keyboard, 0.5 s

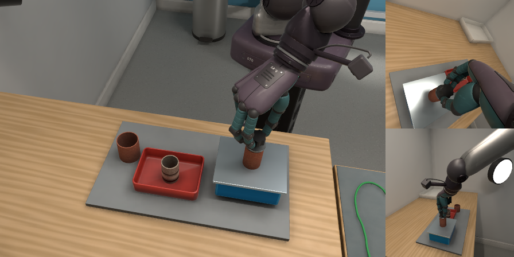R 124 462 428, 2 100 0, -85 2 -52, 24, tips 15 27 124, 24 66 126, 6 65 125, -10 43 56, -22 41 51. Camera 609, 1 72 69, 100 -2 0

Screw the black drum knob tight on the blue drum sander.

> f1 e58 x15
